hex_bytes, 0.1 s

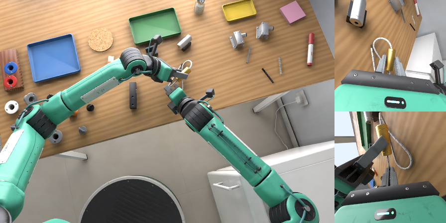R 2 980 294, -46 62 63, 48 77 -42, 2. L 52 972 350, 77 63 3, 51 -59 -63, 24. Camera 1023, 0 98 21, 100 0 0

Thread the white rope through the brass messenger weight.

73A7E87F0800800800FFE800800800800800800FD9
